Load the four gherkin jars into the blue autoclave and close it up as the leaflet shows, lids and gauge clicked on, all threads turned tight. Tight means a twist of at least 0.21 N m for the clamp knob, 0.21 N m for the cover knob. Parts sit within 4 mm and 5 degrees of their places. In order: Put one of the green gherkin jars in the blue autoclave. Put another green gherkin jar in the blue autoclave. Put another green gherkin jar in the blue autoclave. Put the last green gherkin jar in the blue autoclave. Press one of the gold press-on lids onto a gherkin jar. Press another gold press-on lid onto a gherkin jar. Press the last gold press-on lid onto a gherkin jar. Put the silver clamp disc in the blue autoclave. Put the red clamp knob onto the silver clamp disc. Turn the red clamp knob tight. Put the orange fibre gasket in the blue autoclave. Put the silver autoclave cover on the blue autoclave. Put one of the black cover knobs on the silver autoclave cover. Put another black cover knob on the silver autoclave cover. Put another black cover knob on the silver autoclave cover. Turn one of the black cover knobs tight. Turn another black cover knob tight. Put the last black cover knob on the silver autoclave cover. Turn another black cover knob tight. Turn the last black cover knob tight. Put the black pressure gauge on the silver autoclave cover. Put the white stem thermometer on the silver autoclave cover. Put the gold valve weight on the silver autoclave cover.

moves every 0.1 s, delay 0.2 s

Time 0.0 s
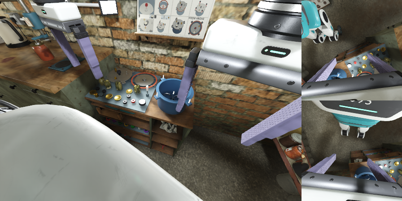C547 R533547280500600500418500557128e594492238 L443546331500600500418500557128e387490283 E535548

hold
B500500504
B500500513
B501500526
L499500500 B502500540
L499500500 B502500552
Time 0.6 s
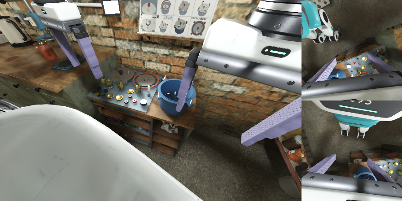C547 R533547280500600500418500557128e594492238 L443546331500600500418500557128e387490283 E535548

R499500501 B502500561
L499500499 B502500567
B502500572
B502500575
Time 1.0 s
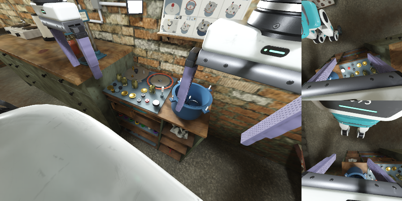C547 R533547280500600500418500557128e595492236 L443546331500600500418500557128e388490285 E535548

B502500575
B502500572
B502501566
L500500500 B502501559
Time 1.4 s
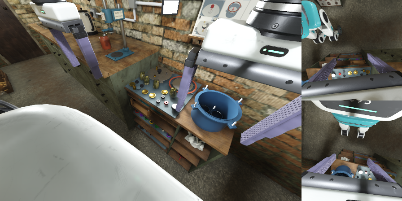C547 R533547280500600500418500557128e594492239 L443546331500600500418500557128e386491282 E535548

B502500549
B502499538
R501500499 B501500526
L501500500 B500500513
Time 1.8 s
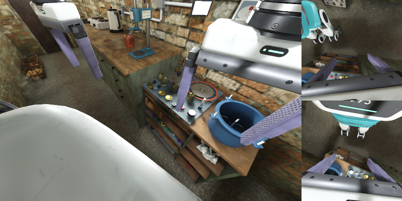C547 R533547280500600500418500557128e594492239 L443546331500600500418500557128e386491282 E535548

L501500501 B504500498
B513500482
B524499466
R503501502 L502501502 B535498452
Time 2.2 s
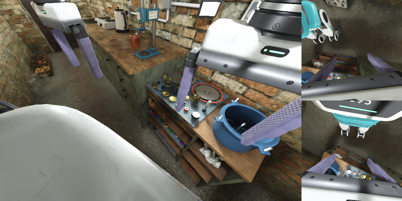C547 R533547280500600500418500557128e594492239 L443546331500600500418500557128e386490282 E535548

B544498442
L502500501 B549498434
B551497430
R500500499 L501500500 B551496430
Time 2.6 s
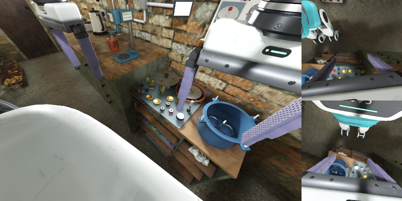C547 R533547280500600500418500557128e593492239 L443546331500600500418500557128e384490278 E535548

B548497435
B542498443
B534498453
B524499466
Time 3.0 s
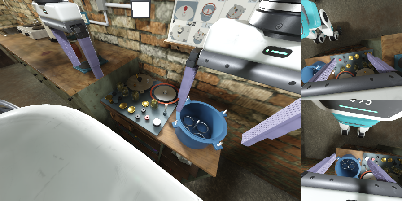C548 R533547279500600500418500557128e594492238 L443546331499600500418500557128e387490283 E535548

L499499498 B513500482
hold
L497500499
R499500500
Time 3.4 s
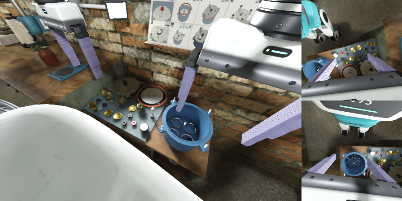C548 R533547279500600500418500557128e594492238 L443546331499600500418500557128e387490283 E535548

hold
hold
hold
hold
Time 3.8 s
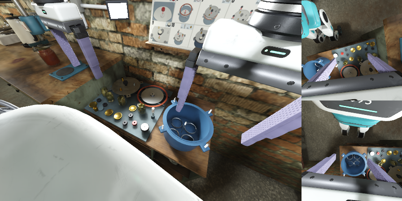C547 R533547280500600500418500557128e594492238 L443546331500600500418500557128e387490283 E535548

E493499
E476496
E461493
E460493
hold
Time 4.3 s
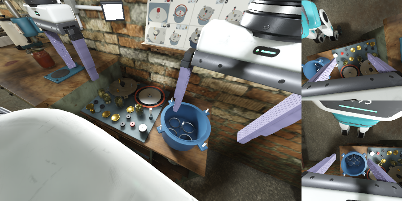C547 R529547282500600500414500551128e594493245 L436546326500600500414500551128e383490274 E530547

hold
hold
hold
hold
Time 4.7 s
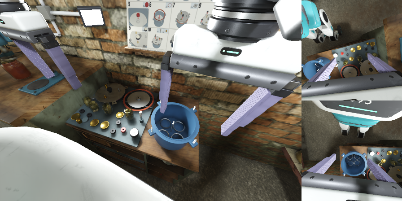C546 R524548284500600500409500543128e592493254 L427546319500600500409500542128e380491262 E525546

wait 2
R504491500500501500460
R511483499500502500460
R527491498500505500460
R543505497500508500500
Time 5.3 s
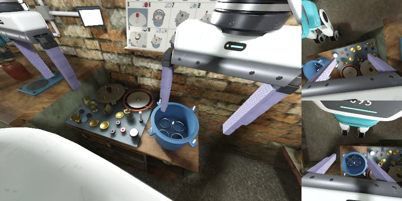C546 R525545284500600500410500543128e592492253 L427546319500600500409500542128e380491262 E525546

R555514497500511500500
R560517496500512500500e540518467
R562518495499512499460e537518464
R562518496499511499460e533520464
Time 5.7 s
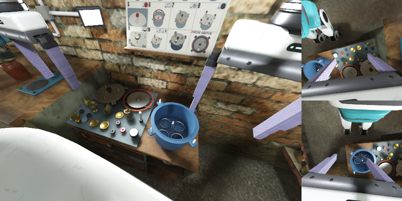C546 R548549283499600501418499557100e609498241 L427546319500600500409500542128e379491262 E525546

R562518496500512499468e528521464
R562518496500512499500e524521463
R562517496500512499500
R561517496500512499500
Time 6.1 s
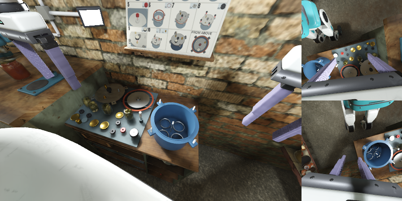C546 R572556281499600500428499569050e619505229 L427547319500600500409500542128e379491262 E525546

R556518497500511499500
R549517497500509499500
R532517498500506499500
R515516500500503499500
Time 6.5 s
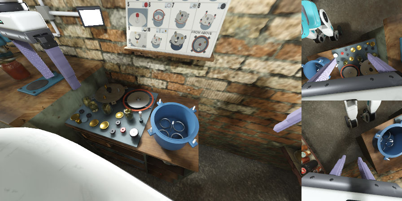C546 R600564279499600500441499581050e628516212 L427546319500600500409500542128e379491262 E525546

R504511501
R500506500
hold
hold
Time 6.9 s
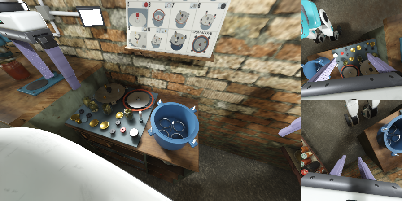C546 R604569279500600500444500583050e628519210 L427546319500600500409500542128e380491262 E525546

R500500501
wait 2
L499501501
L497505503500499499500
L496510506500498497500
L494516510500497495500e489520506
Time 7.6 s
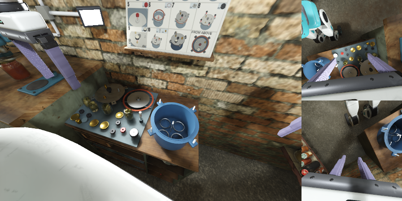C546 R604570279500600500444500583050e628519210 L427547320500600500409500542128e379491263 E525546

L493522513499497494500e487527510
L494528515499497494500e487532513
L497534516498497494500e489533515
L502540517498498494500e491537519
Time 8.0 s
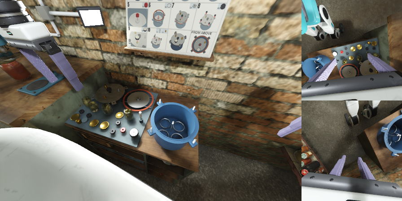C546 R604570279500600500444500583050e629519210 L424555324508600499408508538128e374502266 E525546

L507545518498500495500e494541523
L514548519498502496500e499542528
Re499497499 L521550518498504497500e503540531
L528550516498506499500e508538534
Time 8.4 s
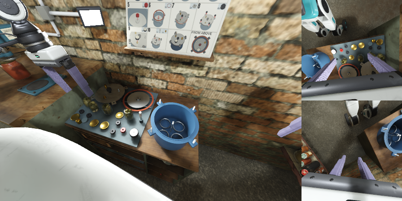C546 R604570279500600500444500583050e629519210 L426573332517599496408517536128e371520276 E525546

L533548515499507500500
Re499500500 L537544514500509502500e519531536
L538539512502511504500e523525536
L539533511504512505500e526518535
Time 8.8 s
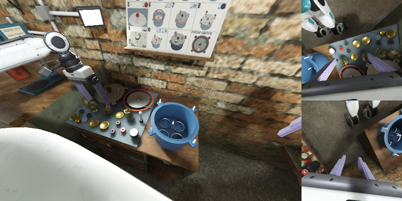C546 R604570279500600500444500583050e628518210 L438594339518598491413520544128e377535292 E525546

L536531509503512505500e526513531
L531524509504511505500e527508528
L527518508505510505500e524504523
L523514507505509505500e520503518
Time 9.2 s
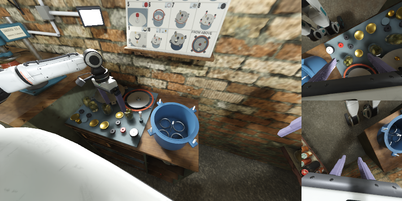C546 R604570279500600500444500583050e628518210 L455608343509599492421512560128e389542306 E525546

L518510506505508504500e517502514
L512507504504506503500e511499509
L507504502e506498505
L503502501501501500500
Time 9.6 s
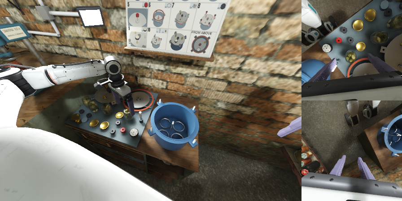C546 R603570279500600500444500583050e628518210 L464614346501600499429502570128e397542313 E525546

hold
hold
hold
hold
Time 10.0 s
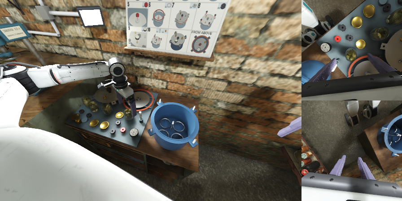C546 R604570279500600500444500583050e628518210 L465615347500600500430500572128e398542313 E525546

L501511497500500500460
L501523496500500500460
L500526497499500500460
L500522499500500500460
L500514500
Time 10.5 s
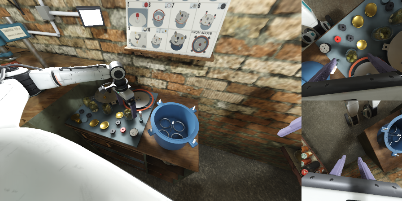C546 R604570279500600500444500583050e628518210 L465621346500600500430500572109e398545313 E525546

L500507500500500500500
L500503500
hold
L500500500
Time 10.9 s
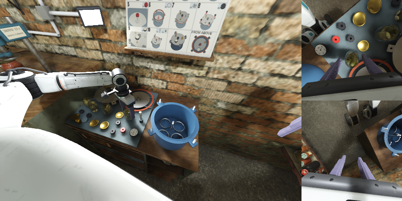C546 R604570279500600500444500583050e628518210 L465627346500600500430500572079e399546313 E525546

hold
hold
L500500500500500500464
hold
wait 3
